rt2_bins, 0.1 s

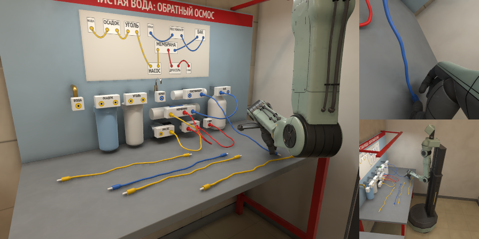R 225 -362 14, -32 -13 -94, 15 -98 9, 10, tips 22 35 128, 23 77 130, 8 53 90, -14 48 80. Base. Camera -41 609 396, 64 -73 -24, -76 -65 -1

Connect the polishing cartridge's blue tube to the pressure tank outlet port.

0 128 128 125 128 127 128 245 128 128 128 128 128 128 128 128 128 128 128 128 128 128 128
